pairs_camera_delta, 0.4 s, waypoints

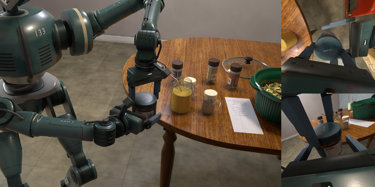R 8 58 988, 53 -27 80, 84 31 -45, 110. L 13 18 969, -2 85 53, -86 25 -44, 82. Camera 674, 3 -85 -53

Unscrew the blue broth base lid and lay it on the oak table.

R: position x=+2 y=-2 z=+3 rotation rx=+0.0 ry=+0.0 rz=+0.1 grip=-40 | L: position x=+1 y=-1 z=+0 grip=-9
